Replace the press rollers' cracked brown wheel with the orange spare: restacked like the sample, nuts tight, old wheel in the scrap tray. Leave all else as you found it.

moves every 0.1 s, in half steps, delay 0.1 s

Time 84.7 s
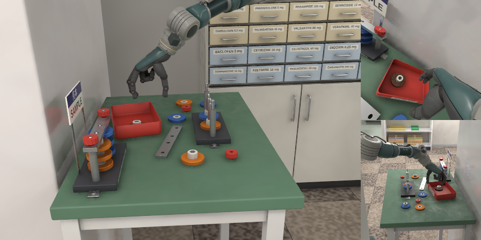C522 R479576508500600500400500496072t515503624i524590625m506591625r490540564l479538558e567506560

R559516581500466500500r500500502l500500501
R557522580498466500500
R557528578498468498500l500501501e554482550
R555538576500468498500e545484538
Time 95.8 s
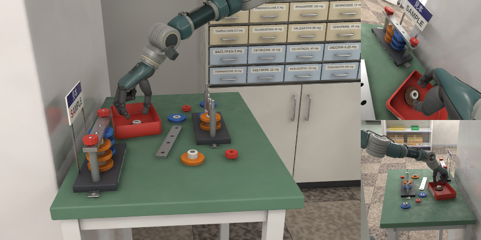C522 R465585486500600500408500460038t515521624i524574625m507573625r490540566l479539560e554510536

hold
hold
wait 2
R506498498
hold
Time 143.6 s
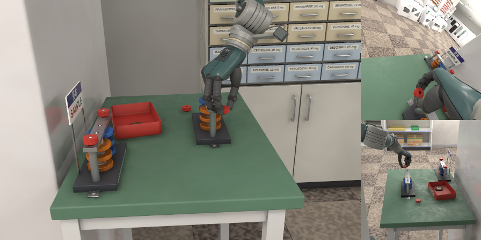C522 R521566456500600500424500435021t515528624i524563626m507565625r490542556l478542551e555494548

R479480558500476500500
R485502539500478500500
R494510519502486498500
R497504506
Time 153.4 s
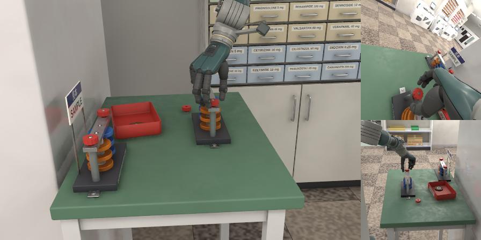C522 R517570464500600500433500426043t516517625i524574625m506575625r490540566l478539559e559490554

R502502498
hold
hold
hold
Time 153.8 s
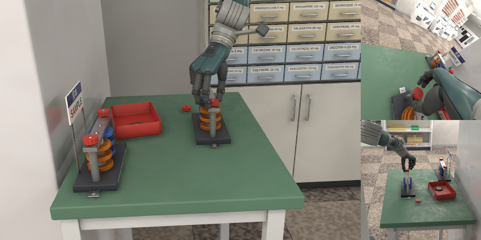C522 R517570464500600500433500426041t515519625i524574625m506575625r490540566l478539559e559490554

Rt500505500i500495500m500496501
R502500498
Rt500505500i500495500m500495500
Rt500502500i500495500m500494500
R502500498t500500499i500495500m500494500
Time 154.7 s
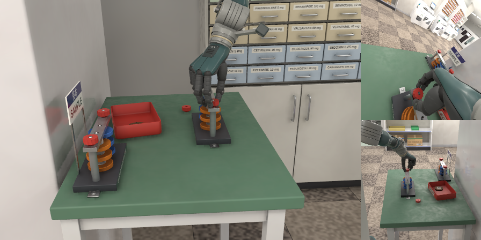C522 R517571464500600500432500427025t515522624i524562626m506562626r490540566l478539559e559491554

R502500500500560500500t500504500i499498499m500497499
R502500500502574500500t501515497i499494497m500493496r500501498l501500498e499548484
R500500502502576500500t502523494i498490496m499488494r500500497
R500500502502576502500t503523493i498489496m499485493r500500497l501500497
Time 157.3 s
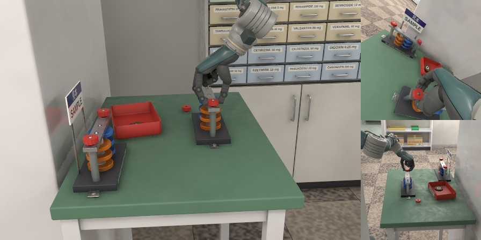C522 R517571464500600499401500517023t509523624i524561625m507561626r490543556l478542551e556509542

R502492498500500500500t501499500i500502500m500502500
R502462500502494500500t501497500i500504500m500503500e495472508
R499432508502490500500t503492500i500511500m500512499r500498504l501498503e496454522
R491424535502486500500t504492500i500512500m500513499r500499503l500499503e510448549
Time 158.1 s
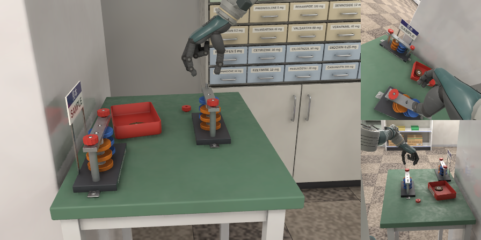C522 R511556485500600500400500497044t514517624i524576625m507576625r490541563l478540556e565495561

R476542594500480500500r500500502
R477552590500482500500r500500502e559500555
R479558588500482500500r500500502l500500502e550498542
R481564582500480500500r500499501
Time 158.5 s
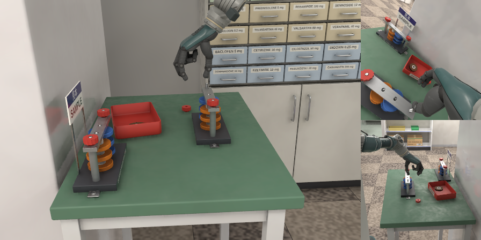C522 R507566503500600500401500484044t515517624i524576625m507576625r490541565l479540558e577496573

R482570578500480500500r500499501
R484578572500480500500
R485580563500482502500
R492574543500482502500
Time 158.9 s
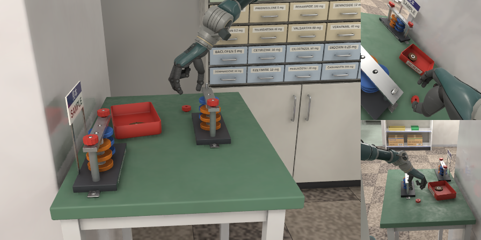C522 R502585521500600500405500468044t515517624i524576625m507576625r490540566l478540560e582499576

R496558522500482500500e489506491
R499532508500488500500e487500491
R500510500e496500496
hold
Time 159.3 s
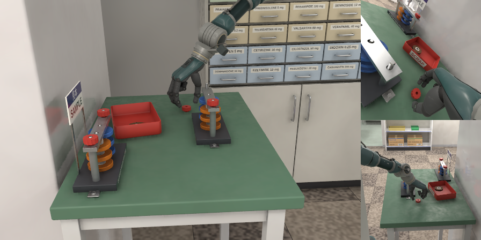C522 R501591523500600500408500461044t515517624i524576625m507576625r490540566l478540560e581500575

hold
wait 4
R504496496
hold
hold
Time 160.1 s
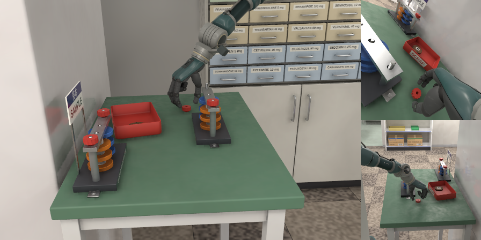C522 R501591523500600500408500461044t515517624i524576625m507576625r490540566l478540560e581500575

hold
R498510498t500505500i500495500m500495500
R494518497
R496522496t500505500i500495500m500495500
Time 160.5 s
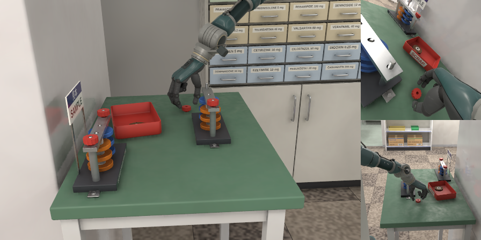C522 R501593523500600500408500461037t515520624i524572625m507572625r490540566l478540560e580501574

R500518496t500504500i500495500m500495500
R502510498t500504500i500495500m500495500
Rt500504500i500495500m500495500
Rt500505500i500495500m500495500
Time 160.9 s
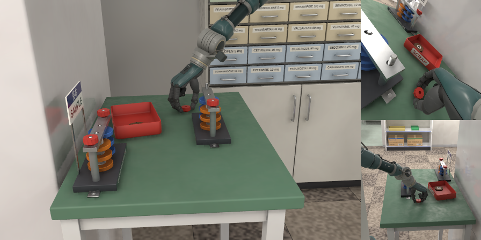C522 R500595523500600500408500461027t515525625i524567625m507567625r490540566l478540560e579503573

Rt500505500i500495500m500495500
Rt500501500i499499500m500499500
Rt501509498i499497499m499497498r500500499l500500499
R504500498t501516496i499494498m499494497r500500497l500500497
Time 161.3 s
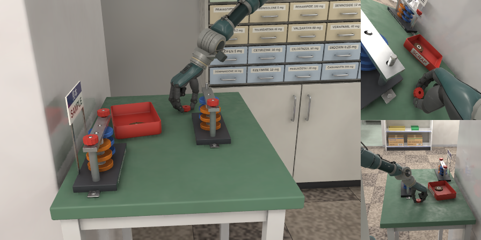C522 R500595523500600500408500461023t515526625i524565626m506565625r490540565l478540559e579503573

Rt502520494i499491497m499491496l501500497
Rr500500497
Rt502519494i498490497m500490496r500500497l501501498
Rl501500498
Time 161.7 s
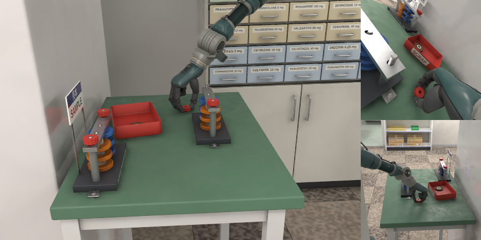C522 R500595523500600500408500461021t515528624i524565625m506564625r490540561l479540556e580503573

Rr500500497l500500498
R502494498
R504468496500492500500t501518495m500491497r500501497l500500498
R505436492500484500500e497446512
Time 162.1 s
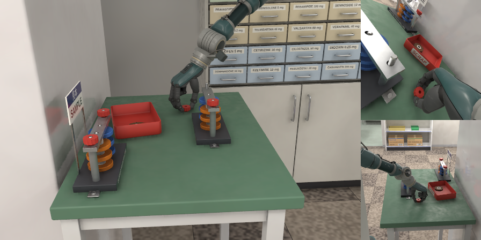C522 R500591523500600500409500458021t515528624i523565625m506564625r490540558l479540553e580501574

R513416483500478500500r500501498l500501498e501434516
R522410472500476500500e509440517
R533412459498476500500e515450517
R540420448498476500500r499501499l500501499e513458513
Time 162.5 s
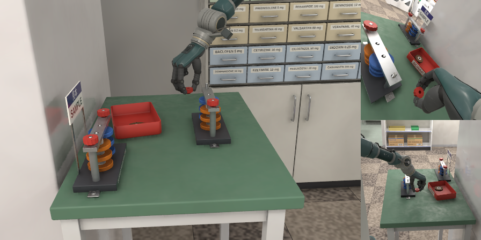C522 R506572516499600500418499443021t515528624i523564625m506564625r490541557l478541552e582488578

R547436440500476500500
R551452434500476498500
R542478444500476498500r500502499
R531502461500478500500
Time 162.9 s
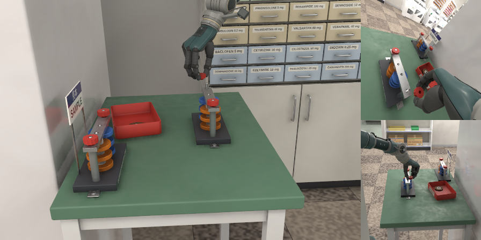C522 R514564505500600500428500430021t515528624i523564625m506564625r490542556l478542551e582483578

R518508478500486500500
R509504491
R504500496
hold
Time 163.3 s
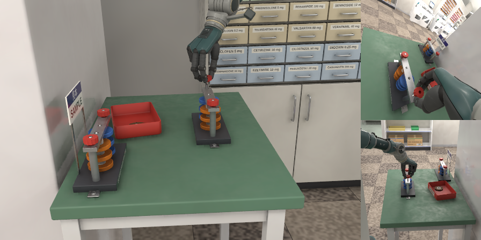C522 R516565503500600500433500426021t515528624i523564625m506564625r490543556l478542551e582484578

hold
R502500498t500519494
R504504500
R504506502
R504506500
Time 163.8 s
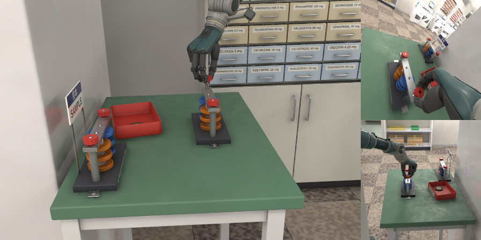C522 R516566503500600500433500426021t514528624i523564625m506564625r490543556l478542551e582484578

R504504498
R504504496
R502506496
R502508498
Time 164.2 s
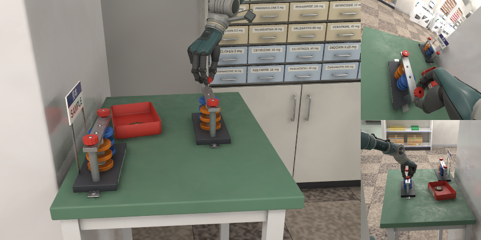C522 R517567503500600500433500426021t514528624i523564625m506564625r490543556l478542551e582485578

R504510498
R504510496
R504508496
hold
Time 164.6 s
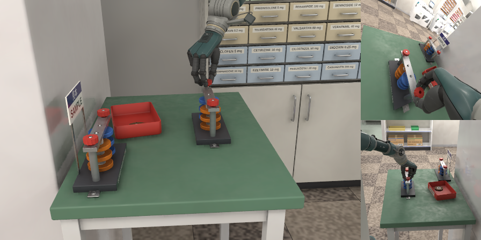C522 R516569503500600500433500426021t513528624i523564625m506565626r490543556l478542551e581486578

hold
Rt503518495i499490497m500489496
hold
R504498496t502509498i499495499m500494498
R501498494t499500500i499500500m499500500
R499500488t499499500i500501500m500501500
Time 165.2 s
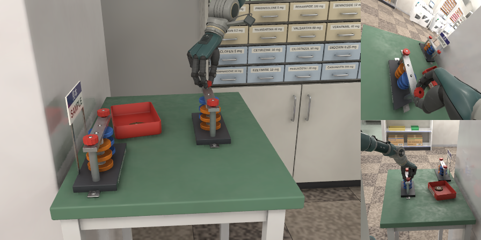C522 R516569503500600500433500426023t513526625i523564625m506565626r490543556l478542551e581486578

R496502478t500499500i500502500m500502500
R495502466t501500499i500503500m500503500
R496502458t502502499i500503500m500503500
R489500459t502500499i500508500m500508500r500498504l500499503
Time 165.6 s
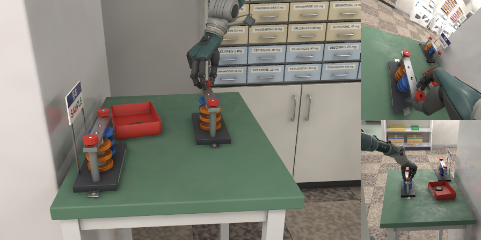C522 R516570499500600500433500426035t512517625i523567625m506567626r490543556l478542551e577487575

R475498466t503504499e470500474
R464498483t501505499r500498507l501498506e474494478
R460498503t499506499r500500504l500499503
R470498523t496505499r500500503l500500503
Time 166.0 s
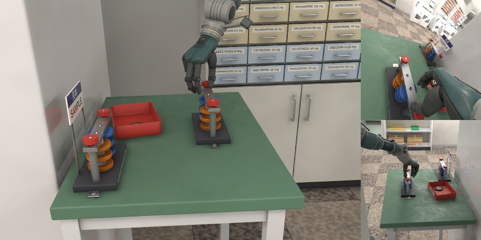C522 R510570493500600500433500426039t520520624i523574625m506575626r490541562l478540556e572487570

R485500537t494501500r500500502l500500502
R505500542t493497501r500500502
R525502536t493492502r500500502
R538502519t497487502l501500501
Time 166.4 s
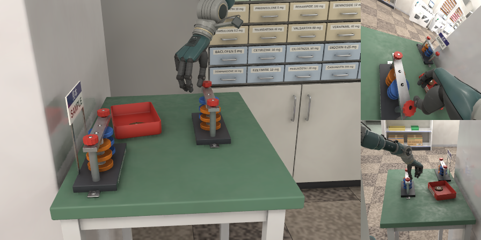C522 R508570501499600500433500426030t511530622i523574625m506575626r490541565l478540558e576486574

R544502498t501485502r500499501
R538500477t505488501r500499501
R523500462t508494501l500499501
R499500460t506499501e476500482
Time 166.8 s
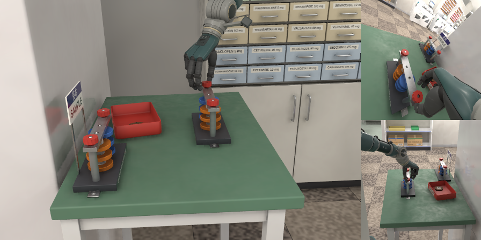C522 R515570500500600500433500426046t512514624i523574625m506575626r490540566l479540559e578487575

R479500466t504502500
R468500481t501506500
R464498499500500500500t498509499
R469498517t495510499
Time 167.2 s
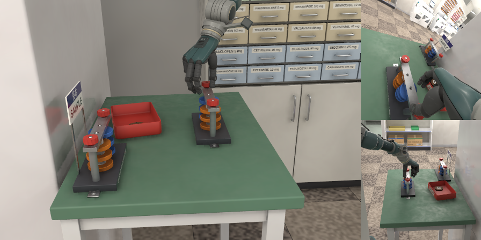C522 R511570493500600500433500426047t521513625i523574625m506575626r490540566l478539560e572487570

R479500534t491507499
R498502542t490501500
R519502541t491496501
R536502525t495491501
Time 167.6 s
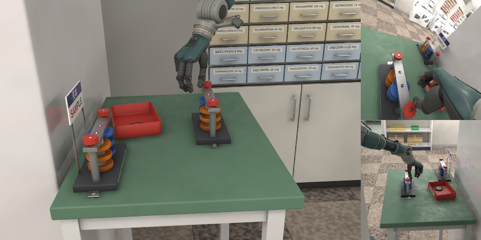C522 R507570499500600500433500426030t514529623i523574625m506575626r490540566l478539560e575486573

R545502504t500489502
R541500483t504489501
R529500465t507492501e494502495
R509500459t509498501e483500487
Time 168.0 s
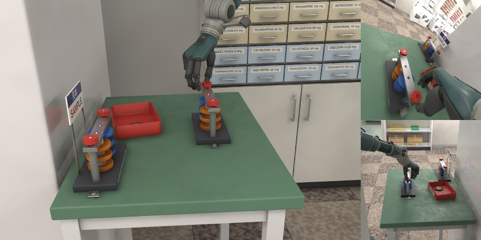C522 R515570500500600500433500426045t507515624i523574625m506575626r490540566l478539560e578487575

R487500461t508503501e472504476
R472500472t506507500e474504478
R463500491t503510500e478496482
R467500513t499511499e491496493
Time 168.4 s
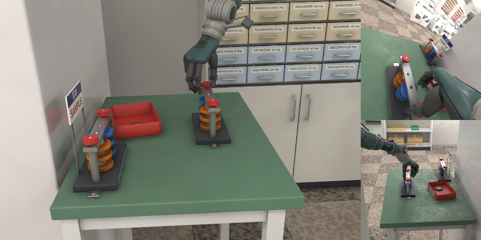C522 R512570493501600500433500426047t520512625i523574625m506575626r490540566l478539560e572487570

R476498530t495508499
R493500541t492503499
R513502541t491497500
R531502530t492492501
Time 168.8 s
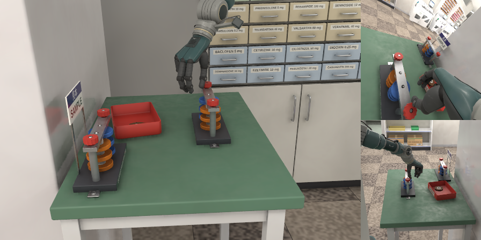C522 R507570498500600500433500426029t518530622i523574625m506575626r490540566l478539560e574486572

R545504512t496487502
R545504490t501484503
R538502471t507485503
R517500458t510493502
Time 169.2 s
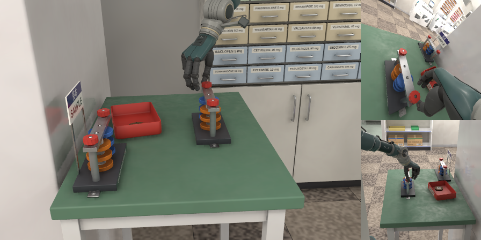C522 R514570501500600500433500426043t506516624i523574625m506575626r490540566l478539560e578487575

R492500456t510500501
R475500470t506503500e470498474
R465500489t503506500
R467500509t499507500
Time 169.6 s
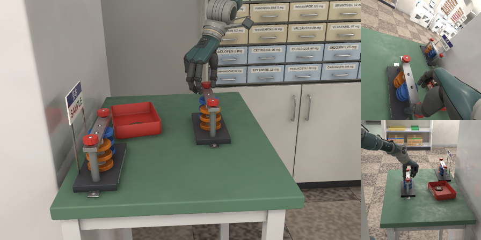C522 R512570493500600500433500426048t520511625i523574625m506575626r490540566l478539560e572487570

R474500526t495507499
R487502539t492505499
R508504544t490499500
R529504536t490493501
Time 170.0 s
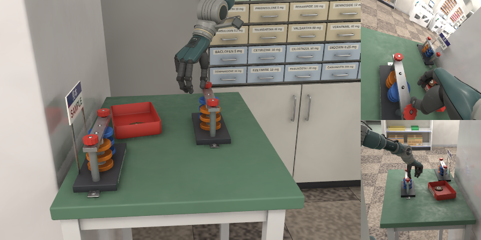C522 R507570498500600500433500426031t520528623i523574625m506575626r490540566l478539560e574486572

R546504520t494488501
R550504496t499486502
R542502472t504489501
R520500456t506494501e485500489
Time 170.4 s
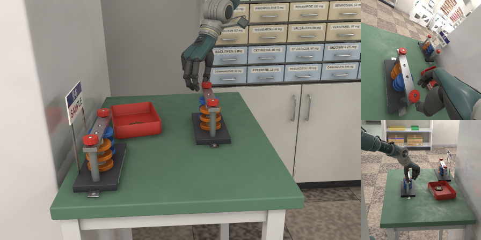C522 R514571501500600500433500426043t508517624i523574625m506575626r490540566l478539560e578487575

R496500454t506499500
R475500464t504503500
R462500481t502505500
R462500503t500506500
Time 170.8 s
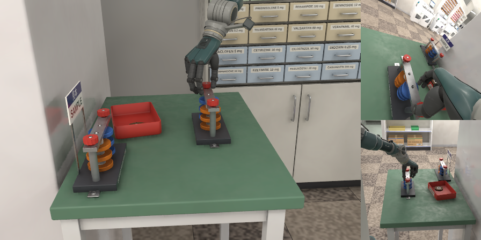C522 R511571492500600500433500426046t519513625i523574625m506575626r490540566l478539560e572487570

R470500525t497506500
R485500537t494504500
R506502546t493500500
R539500531t494496500
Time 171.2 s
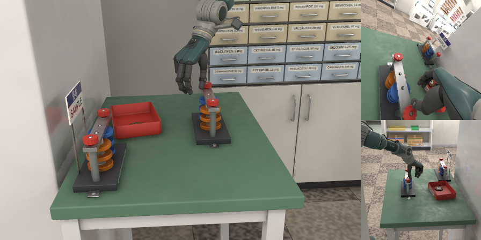C522 R506570497500600500433500426034t517525624i523574625m506575626r490540566l478539560e573487571

R581498503t497492501
R578496493t502489502e532492525
R536496503t513491502
R495494514t509499501
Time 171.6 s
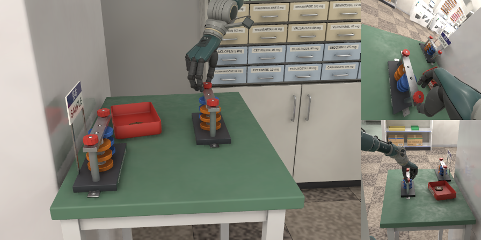C522 R518570501500600500433500426042t510517625i523574625m506575626r490540566l478539560e580485577

R489500511t503502500
hold
hold
hold
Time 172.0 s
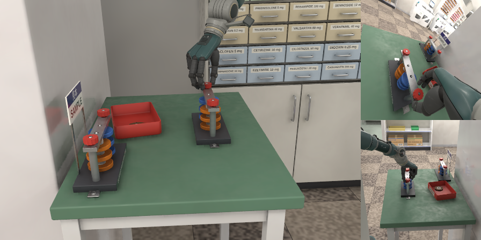C522 R516570503500600500433500426041t515518625i523574625m506575626r490540566l478539560e580485576

Rt500501500
hold
R504502498
hold
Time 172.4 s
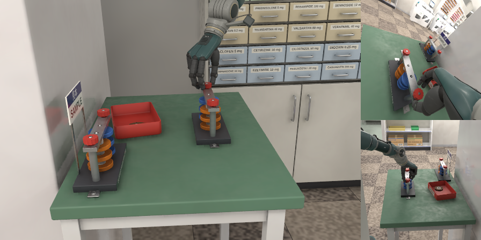C522 R516570503500600500433500426041t515519625i523574625m506575626r490540566l478539560e580485577

hold
hold
Rt500506500i500495500m500494500
R502500496
Rt500506500i500495500m500494500
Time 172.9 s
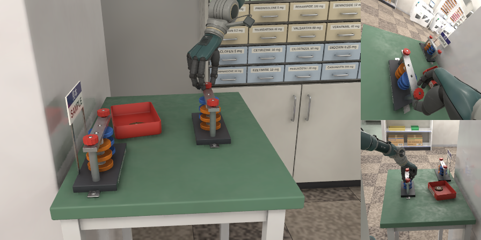C522 R516570503500600500433500426032t515523625i523570625m506570626r490540566l478539560e580485577

R502500498t500506500i500495500m500494500
Rt500501500i500495500m500494500
Ri500495500m500494499
Ri500495500m500499499
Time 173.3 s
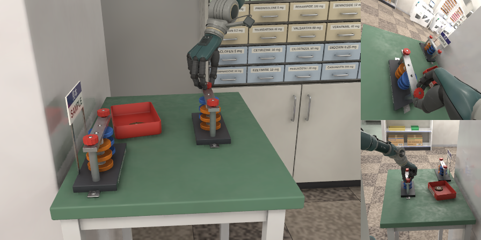C522 R516570503500600500433500426025t515525625i523564626m506564626r490540566l478539560e580485577

R502500496500498500500i500495500
R504500498500490500500
R504500498500482500500t500513497i499496498m500494498r500500499l501501499
Rt501521494i499492497m500490497r500500497l501500497
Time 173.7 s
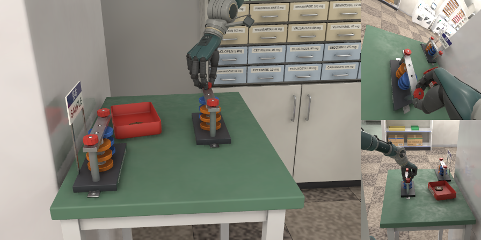C522 R516570503500600500438500422023t516525625i524562626m506564625r490540566l479539560e579485576

R502500498500496500500t501521494i499491497l501500497
R502498496r500500497l501500497
Ri498491497m499490496r500500497l501500497
Rt500515496i499493498m499493497r500500498l500500498
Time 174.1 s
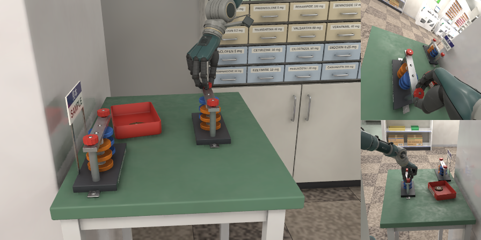C522 R516570503500600500439500421021t516526625i524561625m506563625r490540561l479539555e579485576

Rt500505499i500498499m500498499r500500501l500500501
R502496498t500499500i500501500m501501500
Ri500502500m501502500
Rt500499500i500502500m500502500r500500501
Rt500498500i500502500m500502500
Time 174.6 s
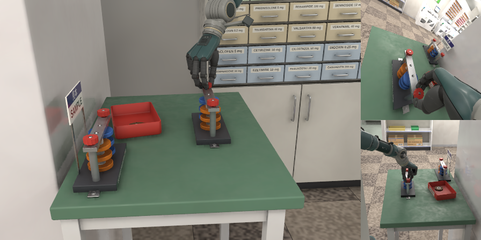C522 R516570503500600500439500421026t516524625i524564625m507566625r490540563l479539557e579484576

Rt500495500i500507500m500506500l500500501
R504500498500510500500t499493500i500510500m500509500r500500502l500500502
R502500498500518500500t499496500
Rt499499500l500500502
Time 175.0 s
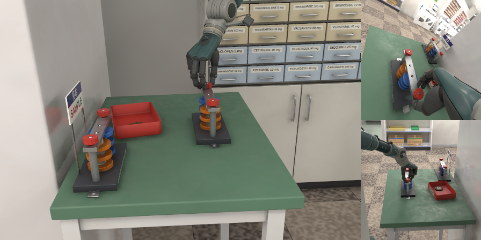C522 R516570503500600500433500425041t515518625i524573625m507574625r490540565l479539559e580484576

R504500496500504500500
Rr500500501
hold
Rt500505500i499497500m500497500
R502500498t500507500i499495500m500495500
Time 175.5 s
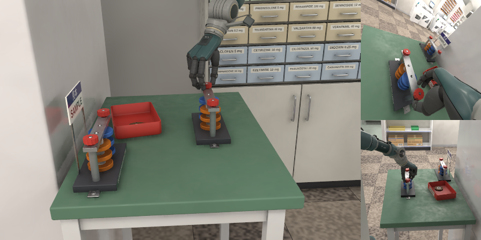C522 R516570503500600499433500426040t515519625i524574625m507575625r490540566l479539560e580485576

Ri500495500m500495500
Rt500506500i500495500m500495500
Rt500501500i500495500m500495500
Ri500495500m500495500
